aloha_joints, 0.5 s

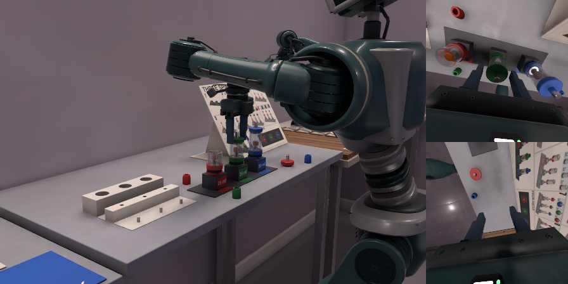R joints 92 65 -73 107 -83 108 133, 420 -320 217, 0 0 -100, 100 1 0, 54. L joints 100 16 -98 100 -82 83 -97, 406 2 131, 0 0 -100, 1 -100 0, 57. Torso joints 405. Base. Camera -305 1053 406, 59 -78 -22, -79 -61 0
[1.747, 0.282, -1.707, 1.750, -1.423, 1.456, -1.685, 0.52, 1.608, 1.126, -1.276, 1.862, -1.456, 1.886, 2.322, 0.49, 0.405, 0.000, 0.000, 0.000]

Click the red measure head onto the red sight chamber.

[1.784, 0.284, -1.671, 1.741, -1.378, 1.498, -1.694, 0.52, 1.548, 1.139, -1.293, 1.969, -1.477, 1.817, 2.356, 0.55, 0.405, 0.000, 0.000, 0.000]
